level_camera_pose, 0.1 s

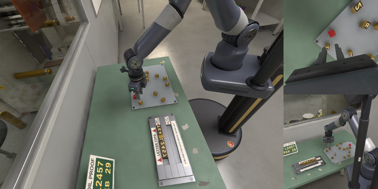R -65 536 468, 1 100 -1, 34 1 94, 29. Base. Camera 594, -7 75 66, 100 10 0
R484634367501600499534501594029 B500500500

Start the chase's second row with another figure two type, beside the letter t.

R479634382500600500512500599029
